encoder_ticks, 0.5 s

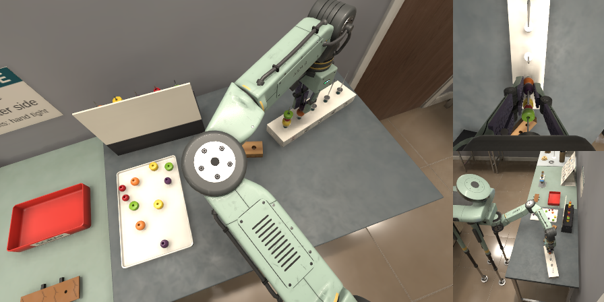R joints -28 111 86 90 -111 -94 13, 727 -182 959, 0 0 -100, -97 -24 0, 18. Torso joints 618. Base. Camera 382 125 1486, 48 -8 -88, -34 -94 -10
1735,3309,3023,3070,786,975,2191,18,618,0,0,2048

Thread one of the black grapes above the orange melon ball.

1735,3306,3024,3072,789,977,2195,34,618,0,0,2048
